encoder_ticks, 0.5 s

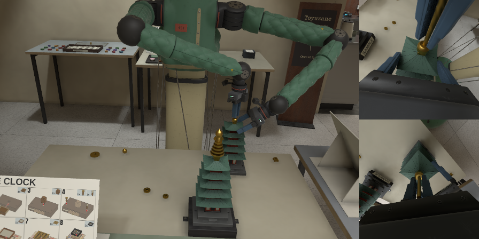R joints 91 2 -111 107 84 -70 -129, 534 237 300, 0 0 -100, -81 58 0, 15. L joints 68 73 -105 119 130 -33 -87, 535 257 237, -2 -81 -58, -100 3 0, 92. Torso joints 841. Base. Camera 1816 -12 889, -90 -1 -44, -2 100 3
3085,2073,788,3264,3008,1252,584,15,2817,2880,855,3403,3528,1669,1060,92,841,0,0,2048

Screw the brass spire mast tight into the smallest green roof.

3082,2074,791,3263,3006,1247,652,0,2817,2880,855,3403,3528,1669,1060,87,841,0,0,2048
